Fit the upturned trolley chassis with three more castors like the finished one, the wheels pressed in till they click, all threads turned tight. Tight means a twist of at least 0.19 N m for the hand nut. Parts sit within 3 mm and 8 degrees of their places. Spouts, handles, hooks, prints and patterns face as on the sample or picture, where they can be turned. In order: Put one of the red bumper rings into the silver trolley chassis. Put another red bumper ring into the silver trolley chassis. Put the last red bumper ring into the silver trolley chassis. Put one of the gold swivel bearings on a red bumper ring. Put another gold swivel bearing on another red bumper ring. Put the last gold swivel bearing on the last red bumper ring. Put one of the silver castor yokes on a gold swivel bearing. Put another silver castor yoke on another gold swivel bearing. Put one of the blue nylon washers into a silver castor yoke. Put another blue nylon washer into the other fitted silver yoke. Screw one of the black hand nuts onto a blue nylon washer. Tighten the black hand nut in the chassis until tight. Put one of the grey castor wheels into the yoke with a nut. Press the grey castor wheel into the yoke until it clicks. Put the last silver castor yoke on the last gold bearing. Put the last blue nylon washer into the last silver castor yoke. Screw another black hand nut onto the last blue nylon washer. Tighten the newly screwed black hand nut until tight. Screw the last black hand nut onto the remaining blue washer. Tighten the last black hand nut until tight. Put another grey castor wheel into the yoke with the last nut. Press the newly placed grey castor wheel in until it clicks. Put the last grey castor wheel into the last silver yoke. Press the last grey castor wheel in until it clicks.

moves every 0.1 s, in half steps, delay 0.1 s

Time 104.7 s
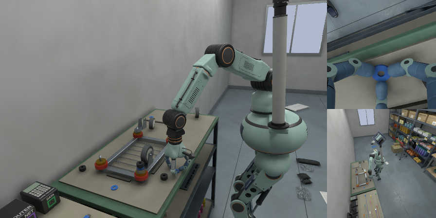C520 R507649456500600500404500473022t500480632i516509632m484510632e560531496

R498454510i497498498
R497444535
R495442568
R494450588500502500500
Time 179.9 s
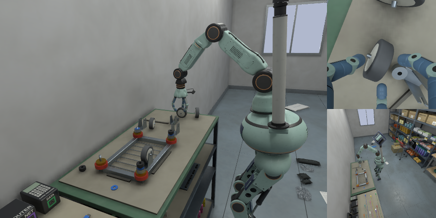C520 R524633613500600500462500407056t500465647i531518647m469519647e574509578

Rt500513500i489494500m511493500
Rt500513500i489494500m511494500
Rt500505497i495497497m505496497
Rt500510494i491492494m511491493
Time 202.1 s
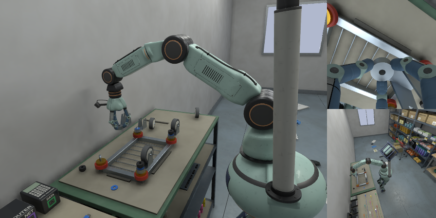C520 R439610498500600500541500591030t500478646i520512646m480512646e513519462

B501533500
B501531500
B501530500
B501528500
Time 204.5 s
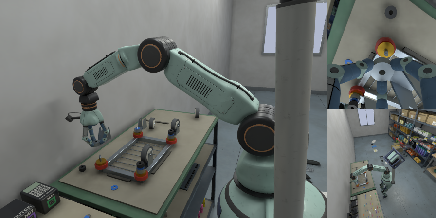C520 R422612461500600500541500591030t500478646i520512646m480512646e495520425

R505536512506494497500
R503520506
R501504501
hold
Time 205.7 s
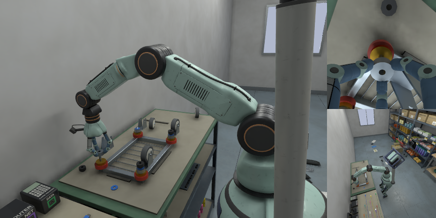C520 R423624463502600503538496593030t500478646i520512646m480512646e493525426

R501506499
R501504499
hold
hold
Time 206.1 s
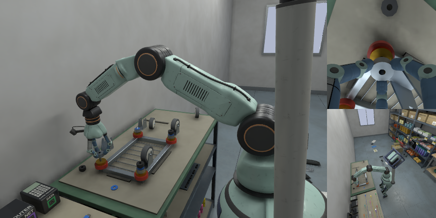C520 R423626463502600504538496593030t500478646i520512646m480512645e492526426

hold
R501506501
R501516501
R500524500
R501526499
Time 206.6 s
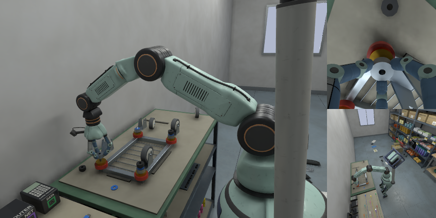C520 R423628463502600504537496593030t500478646i520512646m481512645e492527427

R501522499
R501514501
hold
R501500499
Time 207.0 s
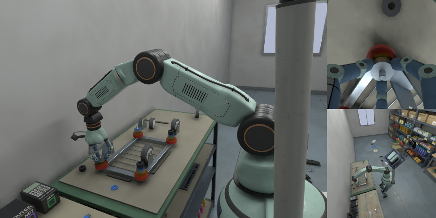C520 R423633463502600504538496593030t500478646i521512646m481512645e491529427

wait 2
R500500500t500512495i482491491m518492491
Rt500504499i493497498m506497498
Rt500499500i501500500m499500500
Rt500497500i503501500m498501500
R500500500t500495500i504502500m496502500
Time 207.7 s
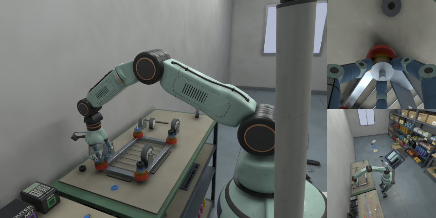C520 R423633463502600504538496593032t500477646i522513646m479512646e491529427

Rt500491500i506504500m493504500
Rt500493500
Ri503501500
Rm499501500
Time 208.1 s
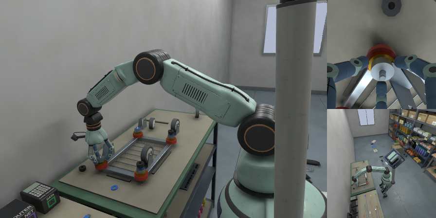C520 R423633463502600504538496593047t500469646i527516646m473515646e491529427

R500498500m500500501
R500494500i500500501m500500501
R500476500
R500458500497500500500
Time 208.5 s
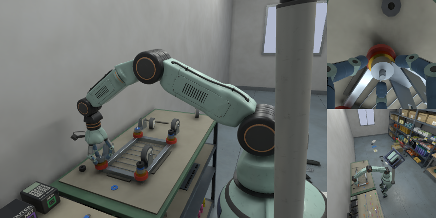C520 R423632463502600504538496593049t500468646i528516647m472516647e491529427

R501450501496500501500
R501454501494500503500
R500474500494500503500
hold
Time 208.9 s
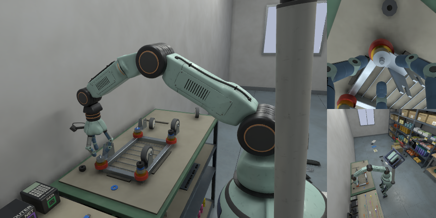C520 R423622463500600501537499593049t500468646i528516647m472516647e493524427

hold
R500500500
Rt500493503i506504502m494504502
Rt500477505i520512504m480512504
Rt500464503i533520502m466519502
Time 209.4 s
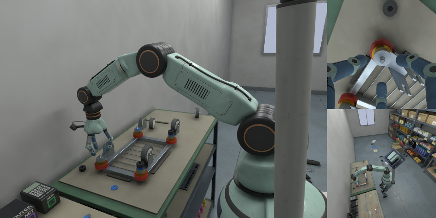C520 R423621463500600500537500593057t500463648i532518648m469518648e494524427

Rt500461498i535520498m465520498
Rt500473495i524514495m475514495
Rt500486496m488507496
hold
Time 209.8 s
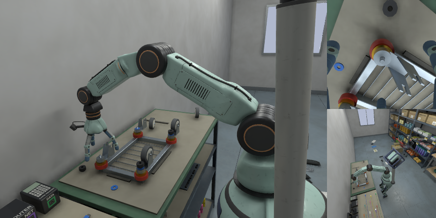C520 R423621463500600500537500593142t500421648i568539648m432539648e494524427

hold
hold
R514498479t500506500i495497500m505497500
R529496457t500513500i489494500m511494500
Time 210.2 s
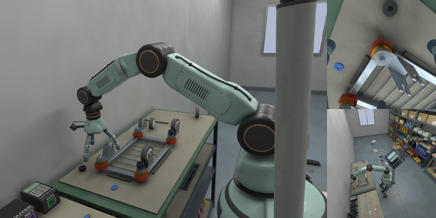C520 R424622463500600500538500593142t500418647i570541646m430541647e494524427

R545494434t500512500i490494500m510494500
R558498416t500509500i490494500m510494500
R562506408t500506500i490494500m510494500
R560514412t500505500i490494500m510494500
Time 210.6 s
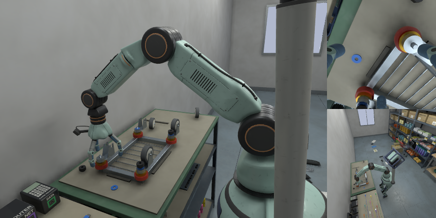C520 R434621447500600500537500593117t500433647i557533647m443533647e499512420

R548516428t500505500i490494500m510494500
R534512449t500507500i490494500m510494500
R519506474t500508500i490494500m510494500
Rt500509500i490494497m510494497
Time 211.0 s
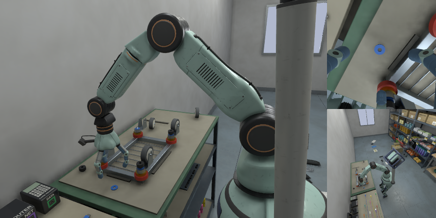C520 R443624433500600500537500593093t500440647i545526647m455526647e504504413

Rt500509500i490494493m510494493
R499500501t500509500i490494489m510494489
Rt500508500i489494489m511494489
Rt500511493i491495493m508495493
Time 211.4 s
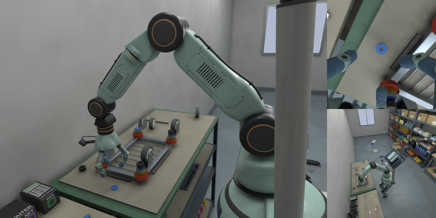C520 R443624433500600500537500593064t500452647i531518638m469518638e504504412

Rt500512489i497498496m503498496
Rt500512488i498499499m502499499
Rt500511493i498499499m502499499
Rt500506501i493496497m507496497
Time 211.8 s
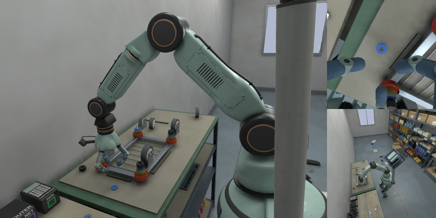C520 R443624433500600500537500593045t500467635i525515633m475514633e504504412

Rt500496504i499500500m501500500
Rt500498499
Rt500502495
hold
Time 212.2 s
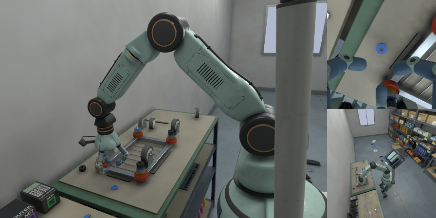C520 R443624433500600500537500593042t500468636i523514632m477514632e504504413

Ri496497498m504497498
Rt500508496i489493494m511493494
Rt500501500i501500500m499501500
Ri505503502
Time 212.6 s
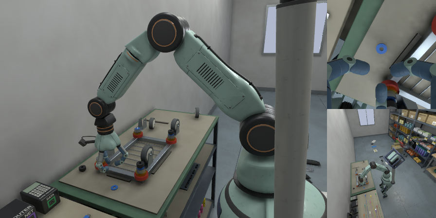C520 R443624433500600500537500593028t500475631i517510629m482510629e504504413

hold
R500504500
R500520500
R500536500
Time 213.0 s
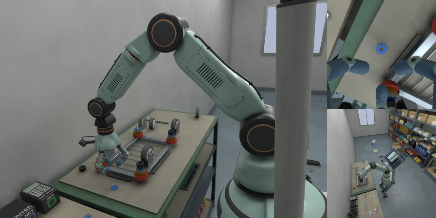C520 R443625433500600500537500593040t500472632i524514632m476514632e504504413

R501548499
R500554500
R501558499
R500556500
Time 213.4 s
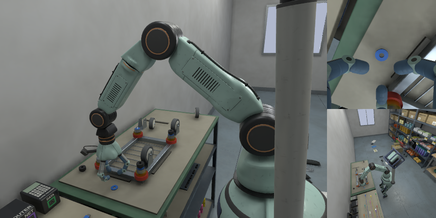C520 R443636433500600500537500593040t500472632i524514632m476514632e500509414

R500556500
R500552500
R501540499
R501526499
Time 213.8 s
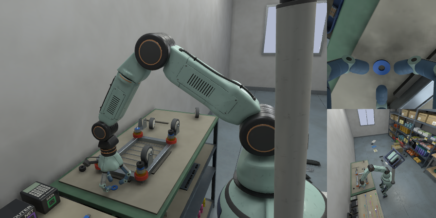C520 R443647433500600500537500593040t500472632i524514632m476514632e495516416

R500516500
R500510500
hold
hold
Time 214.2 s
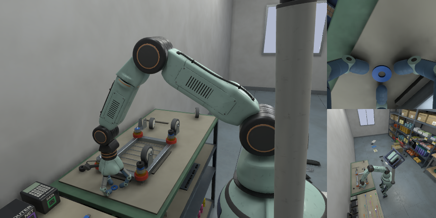C520 R443650433500600500537500593040t500472632i524514632m476514632e493519416

R500502500t500509500i494497500m505497500
Rt500514500i490494500m510494500
hold
Rt500498500i500499500m500499500
R501504501t500498498i498499498m502498498
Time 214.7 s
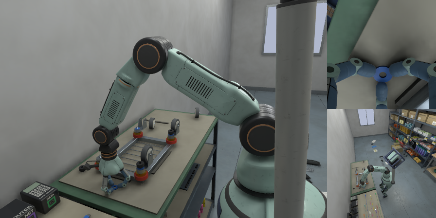C520 R443650432500600500537500593024t500482633i518511633m482511633e493519416

Rt500500498i497498497m503498497
Rt500502499i496498498m504498498
hold
hold
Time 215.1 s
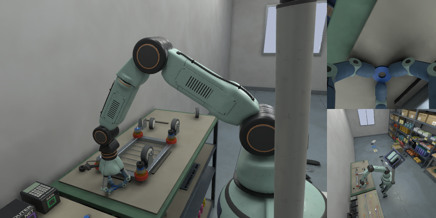C520 R443651433500600500537500593024t500481631i518510631m482509631e493519416

R500494500
R500486500
R499472501t500502499i496498499
R496458504
